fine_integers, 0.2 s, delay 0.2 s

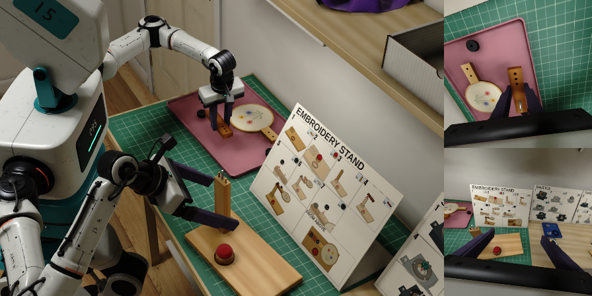R 482 -196 345, 66 38 -64, 50 -86 0, 128. L 399 393 81, -5 18 -98, -85 -53 -5, 33. Base. Camera 621 -1086 1275, -11 75 -65, 99 14 0
48245,-19589,34519,-25712,-6979,-12028,12800,39888,39336,8106,-26313,14565,2008,3307,0,0,0

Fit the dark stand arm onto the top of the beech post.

48243,-19631,34503,-25716,-6975,-12029,12800,41650,38262,11009,-22380,18663,-1220,0,0,4,3
